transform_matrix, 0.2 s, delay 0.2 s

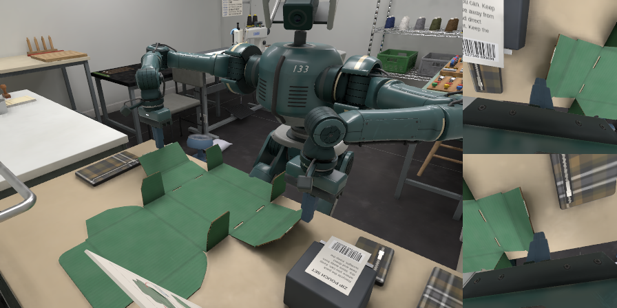R 419 -259 79, -1 5 -100, -4 -100 -5, 0. L 437 276 80, 0 -5 -100, -3 -100 5, 0. Base. Camera 930 487 501, -67 -58 -47, -65 76 -1
right matrix: 0.999 -0.038 -0.006 0.419 -0.037 -0.998 0.052 -0.259 -0.008 -0.051 -0.999 0.079; gripper: 0.000
left matrix: 1.000 -0.028 -0.001 0.437 -0.028 -0.999 -0.046 0.276 0.001 0.046 -0.999 0.080; gripper: 0.000
base: 0.000 0.000 0.000

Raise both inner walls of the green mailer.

right matrix: 0.999 -0.035 -0.005 0.418 -0.034 -0.998 0.060 -0.276 -0.007 -0.060 -0.998 0.049
left matrix: 1.000 -0.030 -0.001 0.437 -0.030 -0.998 -0.054 0.294 0.001 0.054 -0.999 0.050
